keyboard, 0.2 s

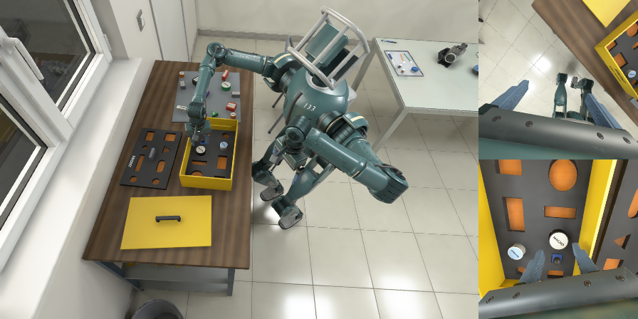R -146 1007 803, 0 100 1, -98 1 -22, 55. L 194 784 517, 0 100 0, -49 0 87, 110. Base. Camera 1107, 3 82 57, 100 -4 0

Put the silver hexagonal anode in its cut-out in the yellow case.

R> r20 w12 e1
